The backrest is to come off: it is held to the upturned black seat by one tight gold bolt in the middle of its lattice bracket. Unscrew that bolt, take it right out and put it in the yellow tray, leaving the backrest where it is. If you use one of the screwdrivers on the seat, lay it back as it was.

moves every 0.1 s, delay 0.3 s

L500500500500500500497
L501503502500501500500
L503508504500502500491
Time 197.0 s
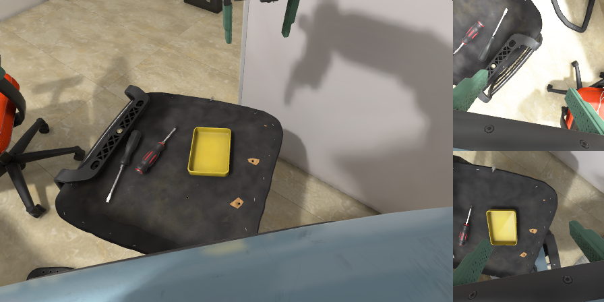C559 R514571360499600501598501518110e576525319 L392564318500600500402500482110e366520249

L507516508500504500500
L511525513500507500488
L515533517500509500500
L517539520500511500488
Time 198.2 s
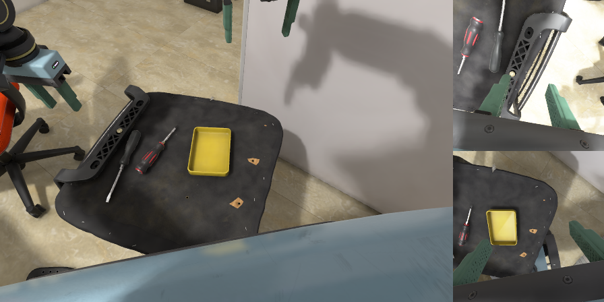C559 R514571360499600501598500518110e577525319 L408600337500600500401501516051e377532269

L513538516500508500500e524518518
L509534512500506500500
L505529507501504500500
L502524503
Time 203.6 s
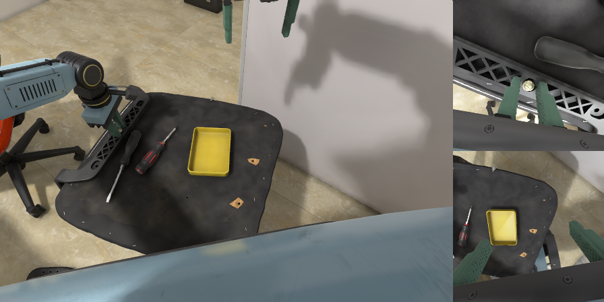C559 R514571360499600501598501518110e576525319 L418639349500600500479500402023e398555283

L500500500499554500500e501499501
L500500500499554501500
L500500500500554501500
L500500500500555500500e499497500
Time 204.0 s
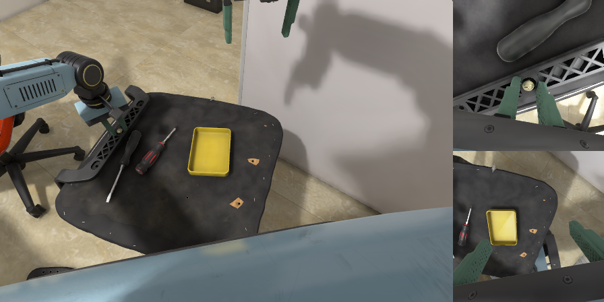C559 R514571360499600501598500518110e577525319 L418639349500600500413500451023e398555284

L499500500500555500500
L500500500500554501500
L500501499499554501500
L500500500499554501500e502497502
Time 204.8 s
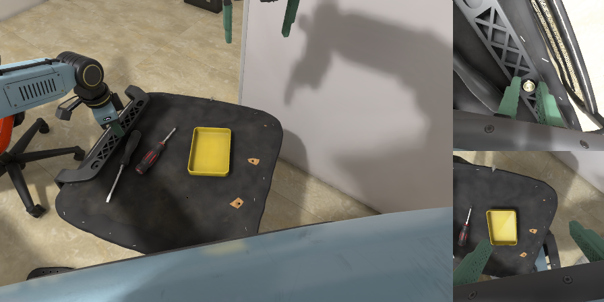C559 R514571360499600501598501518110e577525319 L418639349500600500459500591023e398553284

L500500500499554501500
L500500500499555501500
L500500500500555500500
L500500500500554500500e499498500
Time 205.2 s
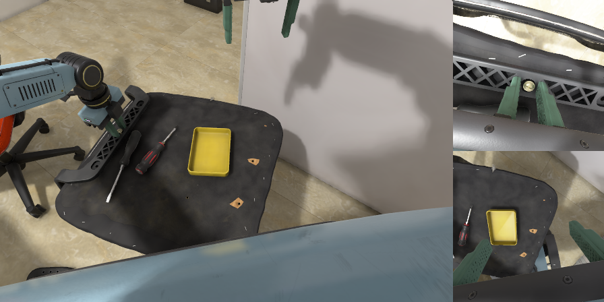C559 R514571360499600501598501518110e576525319 L418639349500600500540500591023e398553284

L499500500500554500500
L500500501500551501500
L500500500500531501500
L501500500500511500500
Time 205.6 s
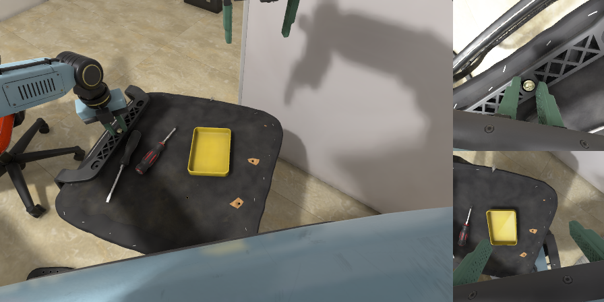C559 R514571360499600501598500518110e577525319 L418639349500600500595500531023e398553284

hold
L499500500500499500477
hold
hold
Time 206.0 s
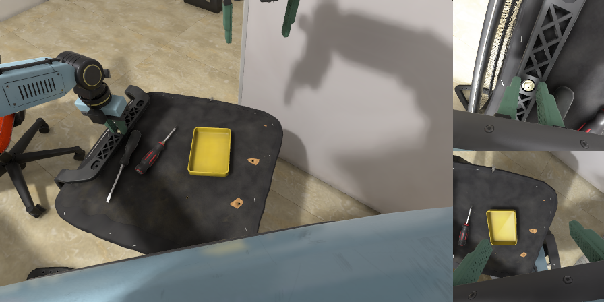C559 R514571360499600501598501518110e576525319 L418639349500600500598500482023e398553284

hold
L500500500500496500500
L500500500500477500500
L500500500500457499500e501498502
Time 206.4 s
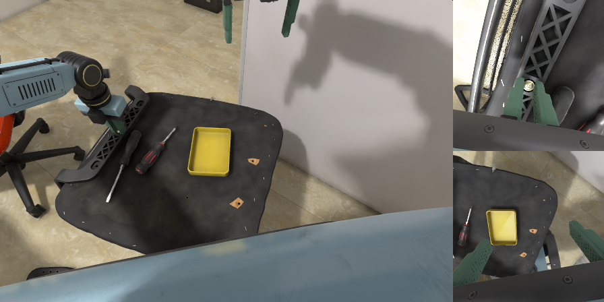C559 R514571360499600501598501518110e576525319 L418639349500600500599500483014e398553284

L500500500500448499500
L500500500500446500500
L500500500501445499500
L500500500501445499500e499499500
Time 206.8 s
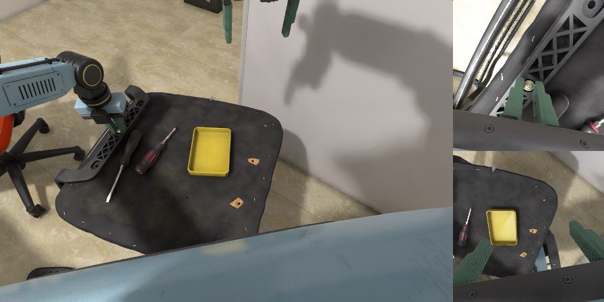C559 R514571360499600501598501518110e576525319 L418639349500600500598500518014e398553284

L499500500500446499500
L500500500500446500500
L499500500501445500500
L499500500501445500500e498499498
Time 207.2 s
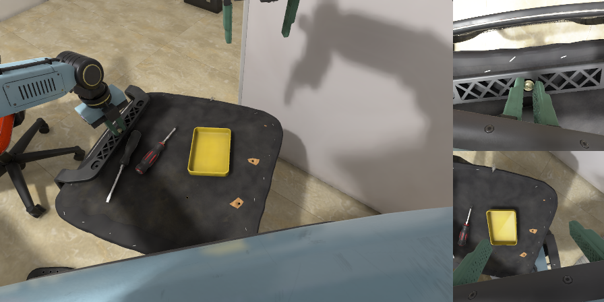C559 R514571360499600501598501518110e576525319 L418639349500600500553500585014e398553284

L499500500501446499500
L500500500501446500500
L499500499500445500500e500499500
L500500499500445500500
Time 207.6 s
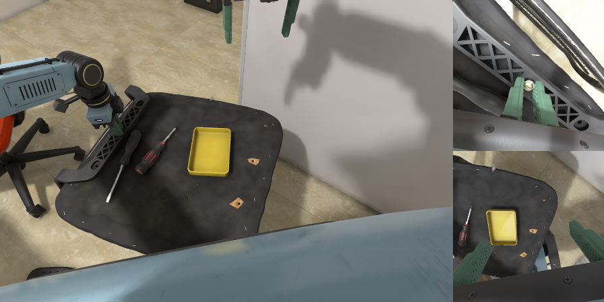C559 R514571360499600501598501518110e576525319 L418639349500600500473500596014e398553284

L500500499500446500500
L500500499500446500500e499498499
L500500499500446500500
L500500499500446500500
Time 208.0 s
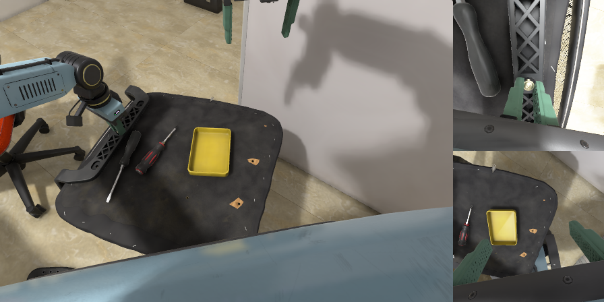C559 R514571360499600501598501518110e576525319 L418639349500600500410500544014e398554284

L500500499500445499500
L500500499501445499500e499499501
L500500499500446500500
L500500500500446499500
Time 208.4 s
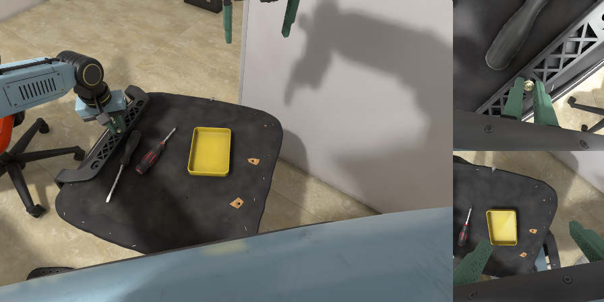C559 R514571360499600501598501518110e577525319 L418639349500600500407500464014e398554284

L500500500501445499500
L500500500501445500500e499500499
L500500500501446500500
L500500500501446499500
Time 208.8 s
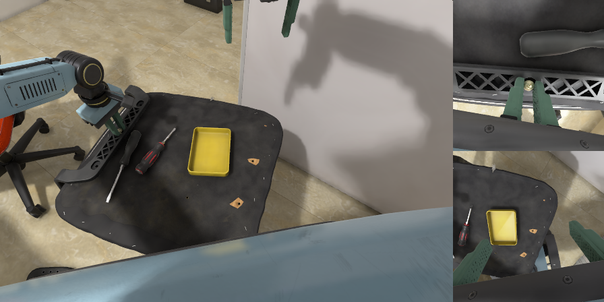C559 R514571360499600501598501518110e576525319 L418639349500600500465500406014e398554284

L500500500501446499500e499500500
L500500500501449500500
L500500500500469500500
L500500500500490500500
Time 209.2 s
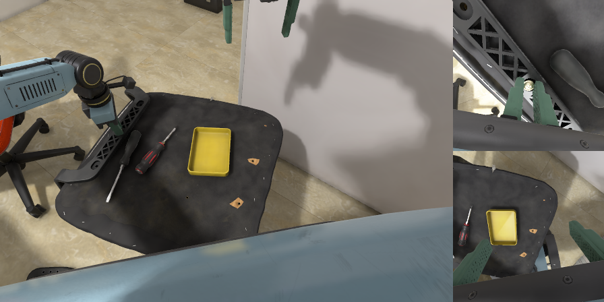C559 R514571360499600501598501518110e576525319 L418639349500600500546500411014e398555283

hold
hold
L500500500500523501510
L500500500500546501509
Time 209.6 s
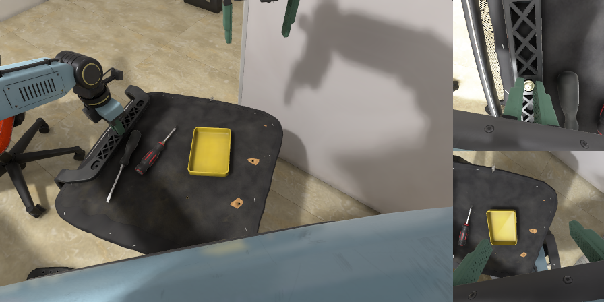C559 R514571360499600501598501518110e576525319 L418639349500600500582500443014e398555283

L500500500500554500500e500497501
L500500500500554500500
L500500500500554501500
L500501500500555501500
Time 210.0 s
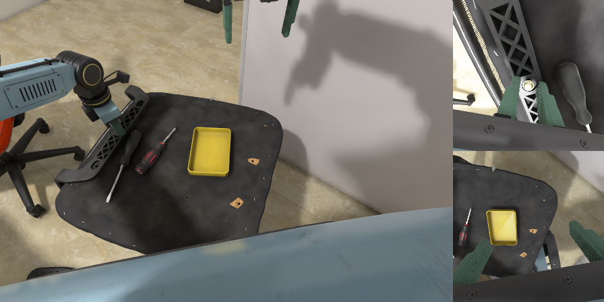C559 R514571360499600501598501518110e576525319 L418639349500600500558500418023e398555283

L500500500499555500500e501498502
L500500500499554500500
L500499501500554501500
L500500500500554501500
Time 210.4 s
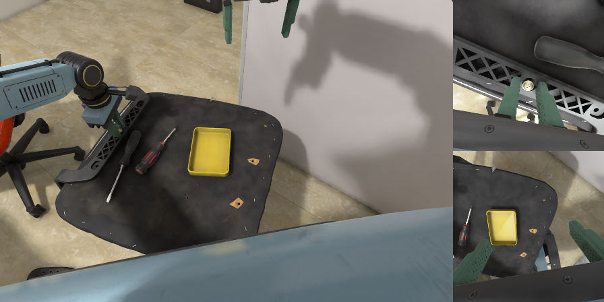C559 R514571360499600501598501518110e577525319 L418639349500600500478500402023e398555283

L500500500500554500500e500497501
L500500500499555500500
L500500500500555501500
L500501499500554501500
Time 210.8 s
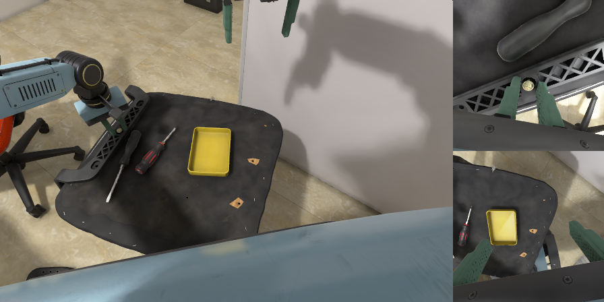C559 R514571360499600501598501518110e577525319 L418639349500600500413500450023e398554284

L499500500499554501500e501498501
L500500501499555501500
L500500501500555500500
L500500499500554500500e499498501
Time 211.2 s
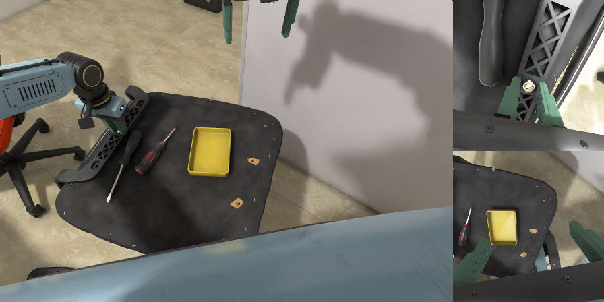C559 R514571360499600501598501518110e577525319 L418639349500600500405500531023e398554284

L500500500500554501500
L500500500500554501500
L500501499499554501500
L500500500499555501500e501498501
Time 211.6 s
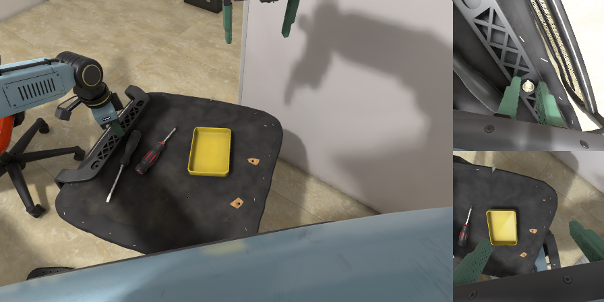C559 R514571360499600501598500518110e577525319 L418639349500600500459500591023e398553284

L500500501500555500500
L499500500500554500500
L500500500499554501500e501498500
L500500500499555501500
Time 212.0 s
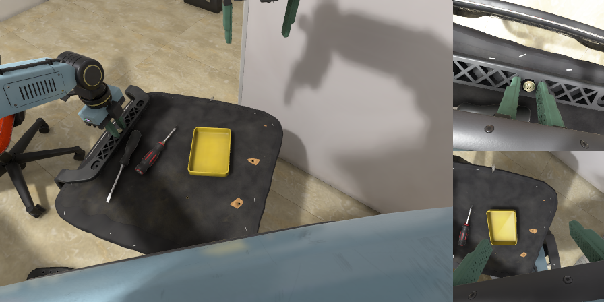C559 R514571360499600501598500518110e577525319 L418639349500600500541500591023e398553284

L500500500500555500500
L500500500500550500500
L500500500500531500500e501497502
hold
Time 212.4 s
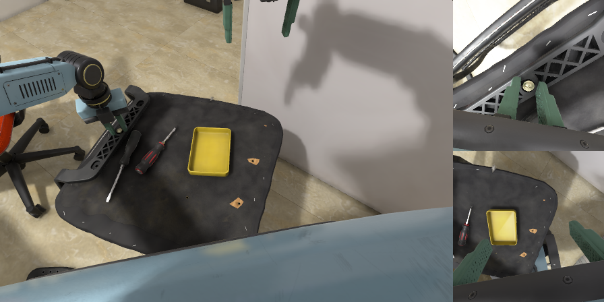C559 R514571360499600501598501518110e576525319 L418639349500600500595500531023e399553284

L500500500500501500500
L500500500500500500477
hold
hold
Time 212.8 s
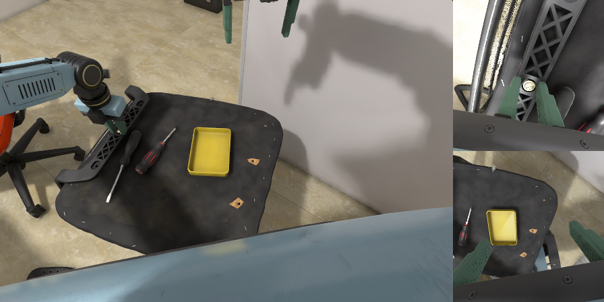C559 R514571360499600501598501518110e576525319 L418639349500600500599500483023e398552284

hold
L500500500500496500500
L500499500500477500500
L500499500500456500500
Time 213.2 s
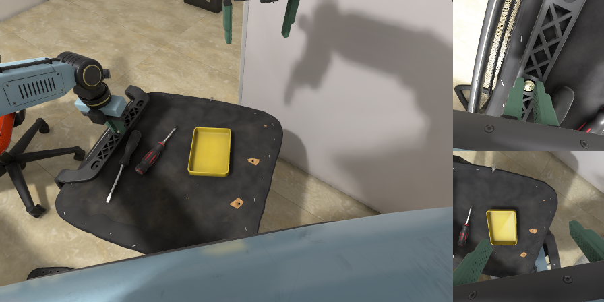C559 R514571360499600501598501518110e576525319 L418639349500600500599500483014e399553284

L500499500501447500500
L500499500501446500500e499499500
L499499500500446499500
L499499500500446499500
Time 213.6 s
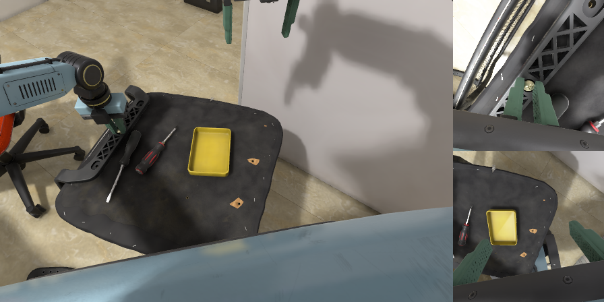C559 R514571360499600501598501518110e577525319 L418639349500600500598500518014e399553284

L499499500501445500500e499499500
L499499500501445500500
L499499500501446500500
L499500500501446499500e499499500
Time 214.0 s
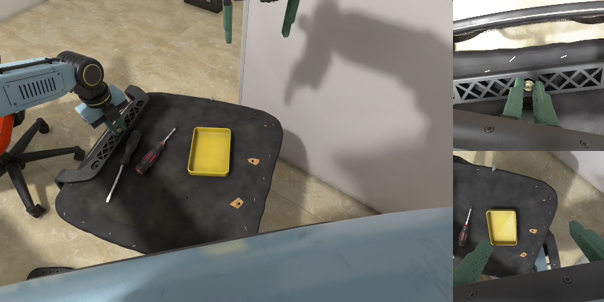C559 R514571360499600501598501518110e577525319 L418639349500600500553500585014e399553284

L499500500501445499500
L499500499500445500500
L499499499500446500500
L499499499500446500500e499499500
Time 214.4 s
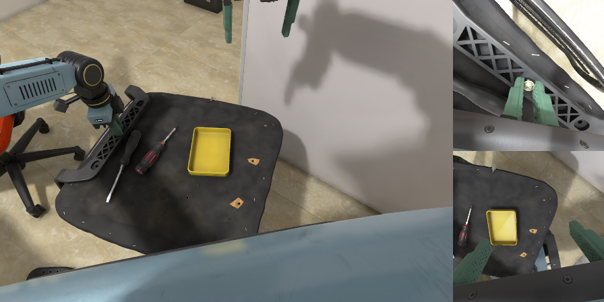C559 R514571360499600501598501518110e576525319 L418639349500600500473500596014e398553284

L499500499500445500500
L500500499500445500500
L500500499500446500500e500499500
L500500499500446499500
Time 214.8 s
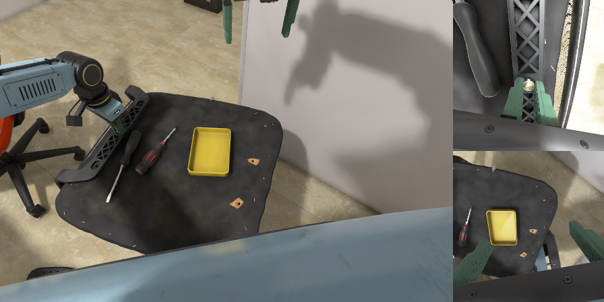C559 R514571360499600501598500518110e577525319 L418639349500600500410500545014e398554284

L500500499500446499500
L500499499500446500500
L500500499500446500500e500497500
L500500499501445499500
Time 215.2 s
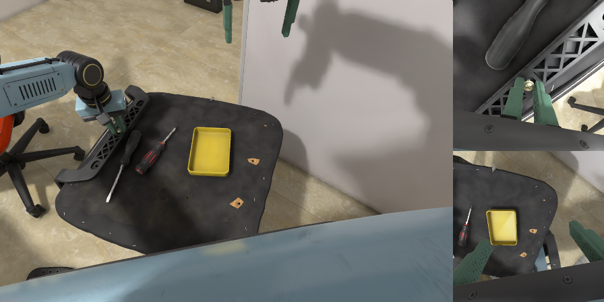C559 R514571360499600501598501518110e576525319 L418639349500600500407500463014e398554284

L501500499501445499500
L501500499501446499500
L501500500501446499500
L501500500500446499500e500499499
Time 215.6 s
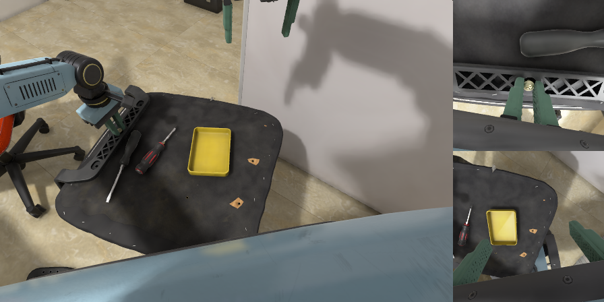C559 R514571360499600501598501518110e576525319 L418639349500600500465500406014e398554284

L501500500500446500500
L501500500501449500500
L501500500501468500500
hold
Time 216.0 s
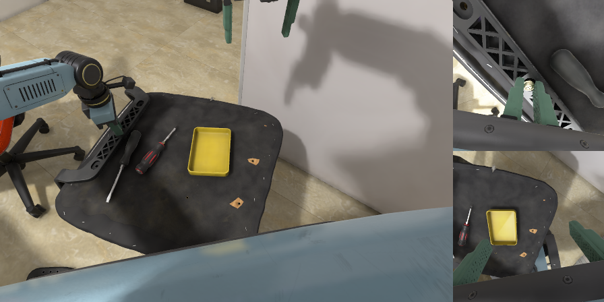C559 R514571360499600501598501518110e577525319 L418639349500600500546500411014e398555284

L501500500500499500500
hold
L500500500500504500510
L500500500500523500509e500497501
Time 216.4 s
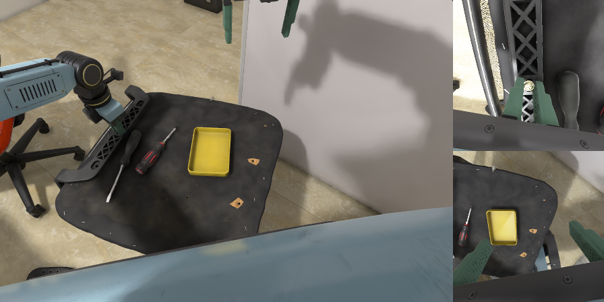C559 R514571360499600501598501518110e577525319 L418639349500600500582500443014e398555283

L500500500500544500500
L500499500500553501500
L500500500500554501500
L500500500500554500500e500497502
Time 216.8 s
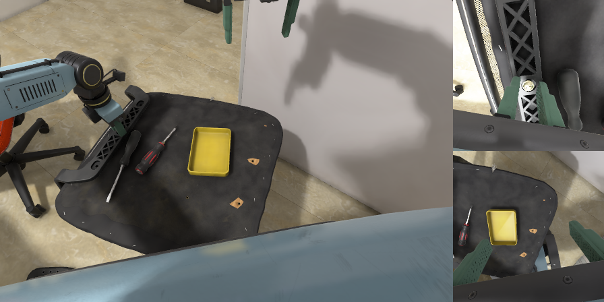C559 R514571360499600501598501518110e576525319 L418639349500600500573500431023e398555283

L499501500499554500500
L500500501500555501500
L500500500500555501500
L500500500499554501500e501496501
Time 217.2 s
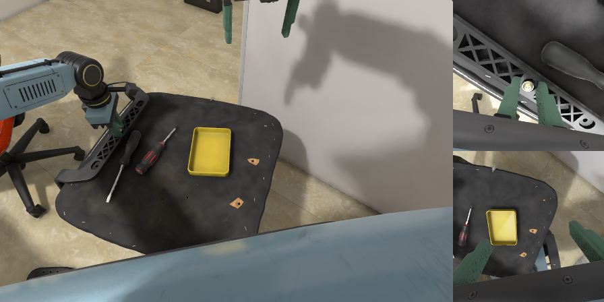C559 R514571360499600501598501518110e577525319 L418639349500600500499500400023e398554283

L500500500499554500500
L500499501500554500500
L499500499500554501500
L500500499500555501500
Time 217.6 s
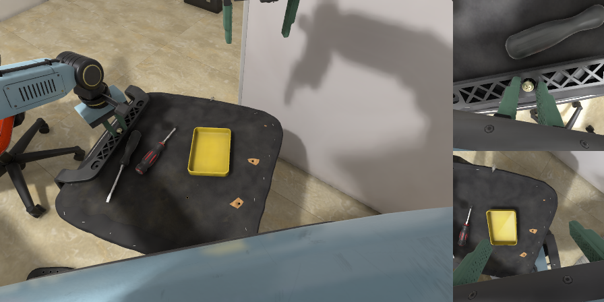C559 R514571360499600501598500518110e577525319 L418639349500600500425500433023e398554284

L500500500499555501500e502499502
L500500500499554501500
L500500501500554500500
L499501500500555500500e500498502
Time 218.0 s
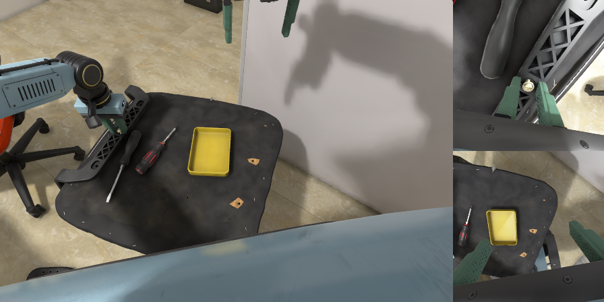C559 R514571360499600501598501518110e576525319 L418639349500600501401500511023e398554283

L499500500500555501500
L501499500499554501500
L500501500499554501500
L500501500500554500500e500499501
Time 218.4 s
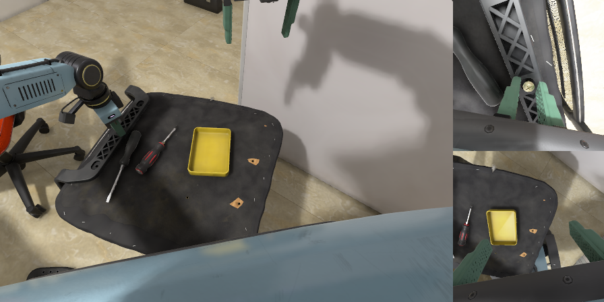C559 R514571360499600501598500518110e577525319 L418639349500600500442500581023e398553284

L500500500500554500500
L500499500500555501500
L500500500500555501500
L499501500499554501500e501498500
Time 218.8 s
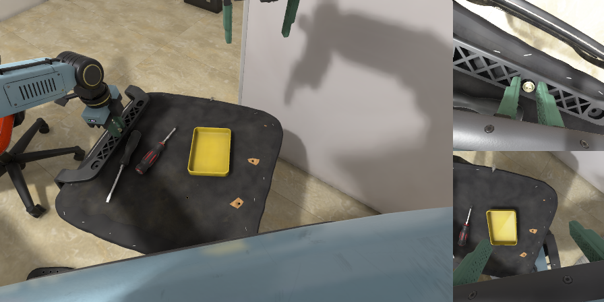C559 R514571360499600501598501518110e577525319 L418639349500600500520500598023e398553284

L500501500499554500500
L501499500500555500500
L500500499500551500500
L499500500500531501500e500497501
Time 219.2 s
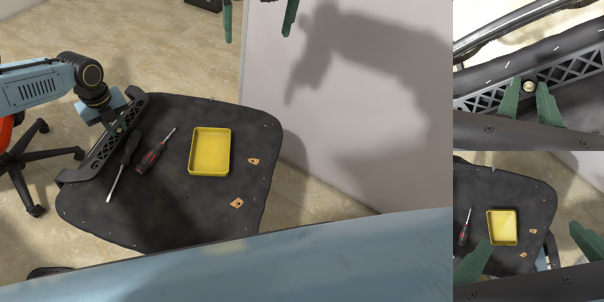C559 R514571360499600501598500518110e577525319 L418639349500600500586500550023e398553284

L500500500500510500500
hold
L500500500500500500477
hold
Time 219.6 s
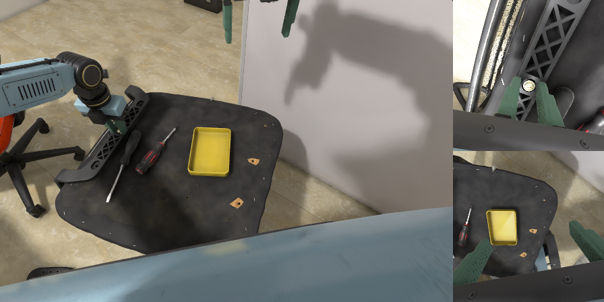C559 R514571360499600501598500518110e577525319 L418639349500600500599500484023e398553284

hold
hold
L500500500500496500500
L500500500500476500500
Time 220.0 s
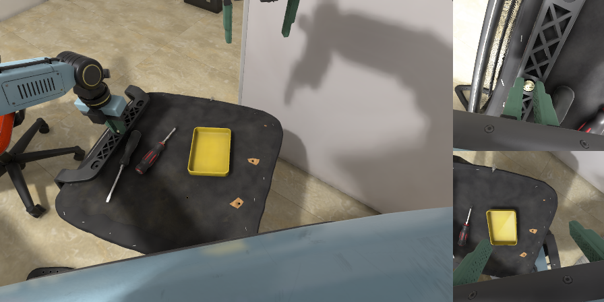C559 R514571360499600501598501518110e576525319 L418639349500600500598500483014e398552284

L500500500500456500500
L500500500500448499500e500500500
L499500500501446499500
L499500500501445500500
